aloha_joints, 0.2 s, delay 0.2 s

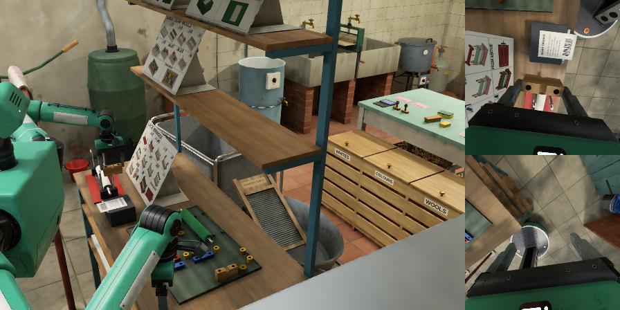R joints 71 52 -52 116 -91 116 -120, 505 -279 1186, 0 0 -100, 0 -100 0, 110. L joints 77 131 -88 125 93 -78 -75, 192 621 1080, 0 -1 -100, -93 -36 1, 79. Torso joints 747. Base. Camera 621 -1097 1957, 5 90 -44, 100 -5 0
[1.340, 2.279, -1.539, 2.181, 1.624, -1.367, -1.303, 0.72, 1.240, 0.913, -0.901, 2.023, -1.582, 2.019, -2.102, 1.00, 0.747, 0.000, 0.000, 0.000]

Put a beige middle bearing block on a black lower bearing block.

[1.344, 2.340, -1.576, 2.023, 1.651, -1.355, -1.522, 0.63, 1.240, 0.913, -0.902, 2.021, -1.583, 2.019, -2.104, 1.00, 0.747, 0.000, 0.000, 0.000]
